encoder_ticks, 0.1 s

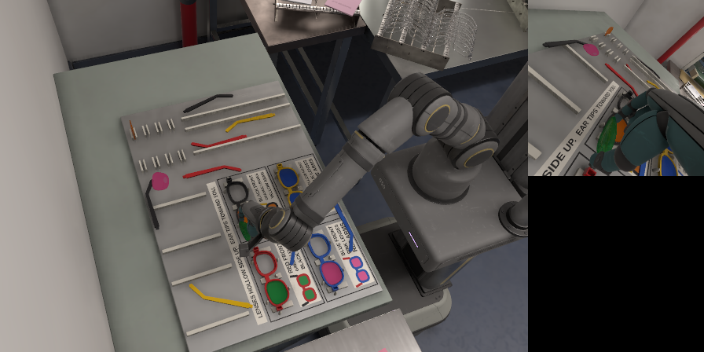R joints 3 39 18 90 126 -66 -46, 540 -16 74, 13 2 -99, 0 -100 -2, 32, tips 13 8 105, 13 69 105, 5 37 61. Torso joints 569. Base. Camera 755 419 1088, -25 -46 -85, -93 35 9
2078,2494,2253,3077,3481,1291,1524,32,13,8,105,13,69,105,5,37,61,569,0,0,2048

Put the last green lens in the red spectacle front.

2020,2547,2279,3022,3515,1195,1519,31,13,8,105,13,68,105,5,36,61,569,0,0,2048
